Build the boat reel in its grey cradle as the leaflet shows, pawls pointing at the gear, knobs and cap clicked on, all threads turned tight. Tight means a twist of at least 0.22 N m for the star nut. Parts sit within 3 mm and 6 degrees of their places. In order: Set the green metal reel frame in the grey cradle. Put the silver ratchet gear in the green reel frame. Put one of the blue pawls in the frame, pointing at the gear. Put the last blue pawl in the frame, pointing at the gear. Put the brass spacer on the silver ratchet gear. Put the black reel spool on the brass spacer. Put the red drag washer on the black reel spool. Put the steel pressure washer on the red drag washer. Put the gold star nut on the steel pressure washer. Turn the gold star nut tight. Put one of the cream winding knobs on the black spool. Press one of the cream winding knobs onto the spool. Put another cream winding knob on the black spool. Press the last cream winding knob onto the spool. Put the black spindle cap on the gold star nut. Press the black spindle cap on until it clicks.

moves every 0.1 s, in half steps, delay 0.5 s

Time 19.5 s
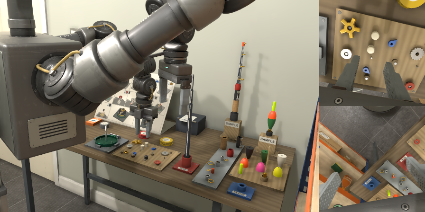C518 R513566443500600499456500590110e533485385 L494627523499600500582501442041e449528551

L510504498500506500500
hold
hold
L499522498
L500542496e504542498
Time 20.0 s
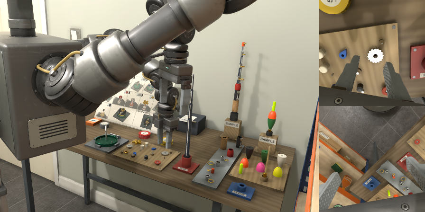C518 R513566443500600500456500590110e533485385 L513632516500600500561500421041e460534533

L500548496
L501536502
L498520501501500497500
hold
hold
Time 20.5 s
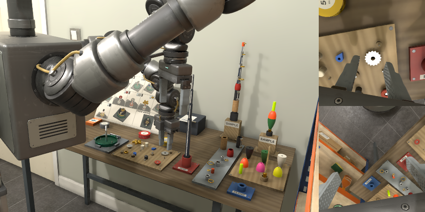C518 R513566443500600500456500590110e533485385 L513638516499600500561500421041e460538532

L500500500
L500500500500500500460
hold
hold
hold
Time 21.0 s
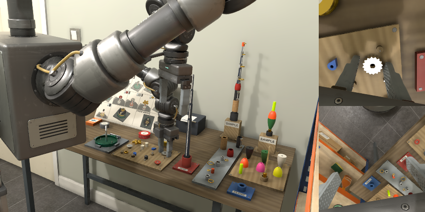C518 R513566443500600499456500590110e533485385 L513641516500600500561500421041e460542532

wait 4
L500486500
L495470503
L470454512500510500500
L440446522500520500500
L415448531498530501500
